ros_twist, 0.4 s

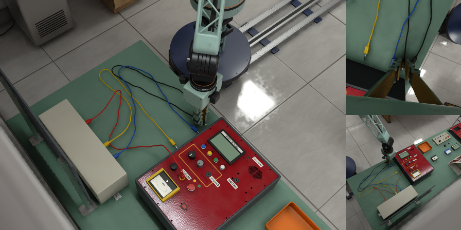R 616 555 30, -1 4 -100, -97 -23 0, 12. Base. Camera 1180 1069 1356, -32 -39 -87, -78 63 1

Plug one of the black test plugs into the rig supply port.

twist: {linear: {x: 0.063, y: -0.030, z: 0.130}, angular: {x: 0.00, y: 0.01, z: -0.31}}
gripper: {position: 0.000}
cmd_vel: {linear: {x: 0.000, y: 0.000}, angular: {z: 0.000}}
